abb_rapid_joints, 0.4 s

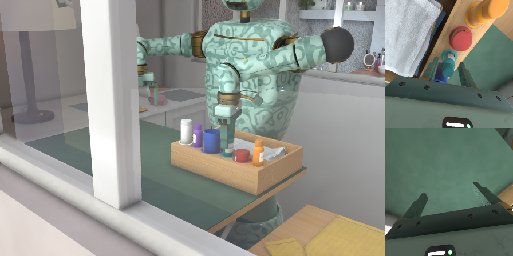R joints 88 51 -80 121 127 -118 54, 404 -208 150, 0 0 -100, -82 57 0, 110. L joints 120 57 -124 124 119 -85 24, 389 255 123, -1 -1 -100, 90 44 -1, 48. Torso joints 347. Base. Camera 1199 1058 517, -61 -73 -30, -77 64 1
T_ROB_R: MoveAbsJ [88.0,51.3,-79.6,121.4,127.4,-118.0,53.8], vmax, fine, tool0;
T_ROB_R: g_MoveTo 109.8;
T_ROB_L: MoveAbsJ [120.2,56.6,-123.6,124.5,118.8,-85.1,24.2], vmax, fine, tool0;
T_ROB_L: g_MoveTo 48.2;
Set_torso [347.2];
Set_base [0.0,0.0,0.0];

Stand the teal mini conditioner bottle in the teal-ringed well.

T_ROB_R: g_MoveTo 109.7;
T_ROB_L: MoveAbsJ [124.8,56.6,-122.7,124.4,125.1,-89.3,24.7], vmax, fine, tool0;
T_ROB_L: g_MoveTo 51.2;
Set_base [0.1,0.0,0.0];
